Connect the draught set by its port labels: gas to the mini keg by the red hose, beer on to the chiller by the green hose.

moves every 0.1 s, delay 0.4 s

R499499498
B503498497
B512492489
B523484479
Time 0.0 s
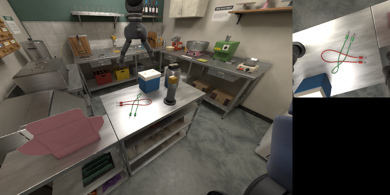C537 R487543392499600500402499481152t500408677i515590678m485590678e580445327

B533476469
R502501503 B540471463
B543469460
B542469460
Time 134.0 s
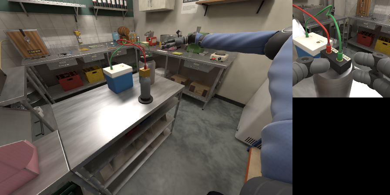C537 R535541489405526517518500598036t500470659i515529660m485529660e632515352

hold
hold
hold
hold
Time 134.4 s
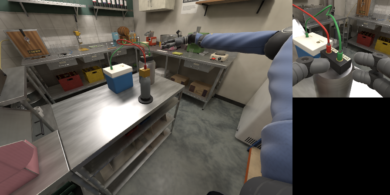C537 R535541489405526517518500598036t500470659i515529660m485529660e632515352

done
